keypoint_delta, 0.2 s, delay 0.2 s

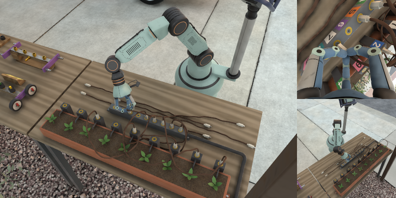R -136 979 743, 23 86 -46, -11 -45 -89, 1, tips 0 -7 130, 9 3 134, -9 4 134. Base. Camera 1908, -3 77 64, 100 3 0

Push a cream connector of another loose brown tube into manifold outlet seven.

R531494502448514518453521525t500502499i489495492m511495492 B500500500
